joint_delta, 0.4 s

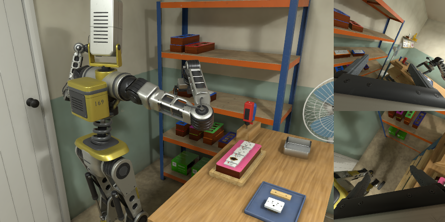R joints 30 75 -3 135 -80 89 1, 342 -243 280, 31 39 -87, 78 -63 0, 110. L joints 9 52 55 123 -68 79 -3, 345 347 466, 75 -66 -7, -65 -75 17, 110. Torso joints 474. Base. Camera -689 -1080 715, 68 64 -36, 69 -73 -1

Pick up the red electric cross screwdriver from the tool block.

R482507515503500493502500 L501501497502499497502500 B583492383
